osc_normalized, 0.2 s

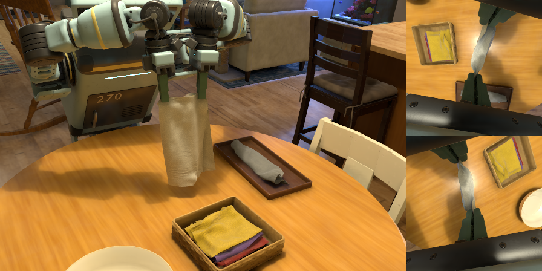R 561 -44 310, 16 4 -99, 96 -21 15, 2. L 582 57 310, 13 -9 -99, -96 22 -15, 3. Base. Camera 1450 -469 717, -75 47 -47, 51 86 5

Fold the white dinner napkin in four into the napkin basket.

[0.118, -0.004, 0.020, -0.021, -0.068, 0.143, 0.94, 0.060, 0.000, 0.020, -0.010, -0.059, 0.146, 0.94, 0.000, 0.000, 0.000]
